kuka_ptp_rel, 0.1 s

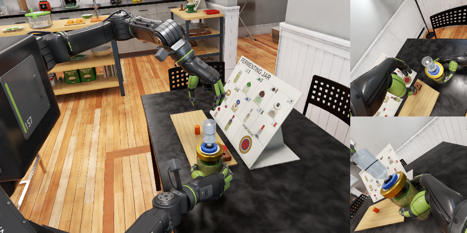R joints 42 34 -79 92 133 18 1, 519 19 90, 18 95 -27, 98 -18 0, 69, tips 15 6 125, 21 89 126, 4 90 126, -13 91 122, -28 87 109. L joints 97 42 -91 106 71 -63 44, 525 101 262, 0 -1 -100, -90 44 0, 38, tips 15 -20 125, 24 -73 125, 6 -74 126, -10 -39 65, -22 -40 59. Torso joints 393. Base. Camera 390 -559 610, 6 87 -50, 99 -10 -7

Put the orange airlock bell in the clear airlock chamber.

R: PTP_REL {A1 -0.04, A2 -0.01, A3 0.05, A4 -0.04, A5 -0.06, A6 -0.04, A7 0.03}
R: GRIP(54.6)
L: PTP_REL {A1 -1.34, A2 2.73, A3 -0.26, A4 0.21, A5 -0.51, A6 1.18, A7 -1.59}
L: GRIP(38.4)
